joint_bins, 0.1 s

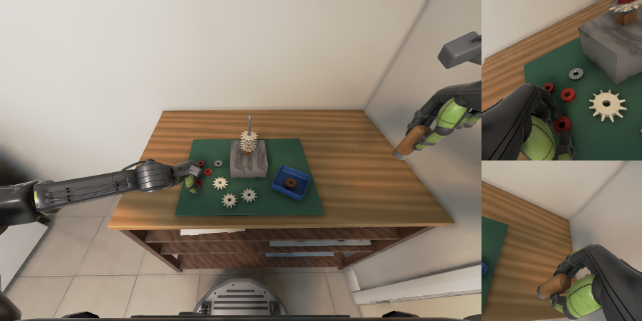R joints 134 82 -98 129 -98 100 -114, 370 -359 1110, 0 1 -100, 91 -41 0, 19, tips 15 28 124, 24 65 126, 6 60 124, -10 43 56, -22 42 51. L joints 66 55 -91 118 33 -53 85, 463 150 810, 0 -27 -96, -100 0 0, 12, tips 18 -28 106, 17 -66 108, 6 -43 67, -10 -40 60, -21 -40 54. Torso joints 383. Base. Head 0 49. Camera 100 -1 1349, 66 0 -75, 0 -100 0

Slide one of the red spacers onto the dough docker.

128 128 128 128 128 128 128 11 128 128 128 128 128 128 128 128 128 128 128 128 128 128 128 130 129 129 130 131 126 127 21 128 128 128 128 128 128 128 128 128 127 128 128 128 128 128 128 128 128 128 128 128
